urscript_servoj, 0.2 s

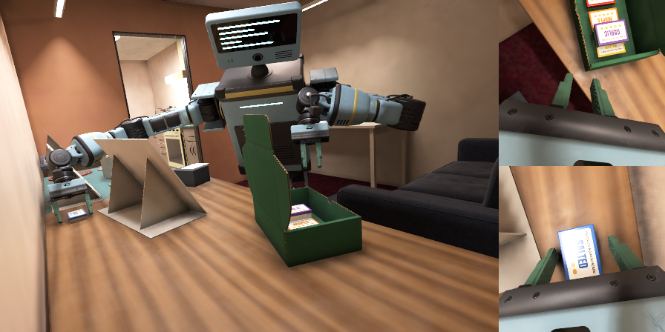R joints 92 69 -73 47 119 -72 -82, 531 -617 18, 30 39 -87, 78 -63 -1, 83. L joints 97 48 -69 138 52 -101 81, 452 190 133, 50 3 -87, 4 -100 -1, 30. Torso joints 376. Base. Camera 1298 211 321, -95 -24 -21, -22 97 -11
servoj([1.6067, 1.1982, -1.2722, 0.8148, 2.0724, -1.2519, -1.4358]) # right
rq_move(63) # right
servoj([1.6861, 0.8389, -1.1981, 2.4086, 0.9090, -1.7713, 1.4215]) # left
rq_move(185) # left
set_torso([0.376])
set_base([0.000, 0.000, 0.0000])

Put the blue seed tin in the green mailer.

servoj([1.6047, 1.2016, -1.2715, 0.8192, 2.0732, -1.2508, -1.4352]) # right
rq_move(156) # right
